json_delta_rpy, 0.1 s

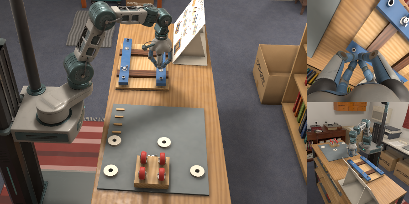R 526 311 136, -1 -1 -100, 13 99 -1, 6, tips 0 -11 158, 13 0 157, 0 14 157, -14 0 158. Base. Camera 514 -1280 1308, -1 75 -67, 100 3 2

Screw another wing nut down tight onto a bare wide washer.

{"arm": {"position": {"x": 1.7, "y": 16.8, "z": 1.8}, "rotation": {"roll": 0.1, "pitch": 0.0, "yaw": 4.0}, "grip": 0.00}}
